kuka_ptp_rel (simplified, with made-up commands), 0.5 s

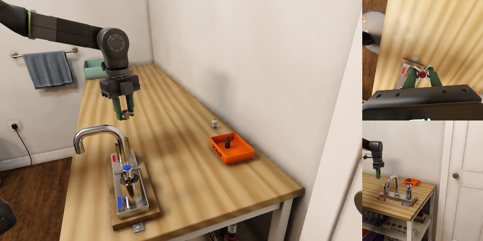R joints 29 34 73 0 73 74, 495 -314 966, 1 0 -100, 97 -23 0, 32. Torso joints 378. Camera 23 -834 1262, 76 49 -44, 52 -85 -5

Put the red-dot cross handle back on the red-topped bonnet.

PTP_REL {A1 7.25, A2 -2.96, A3 4.36, A4 -0.23, A5 -1.17, A6 -23.44}
GRIP(0.2)
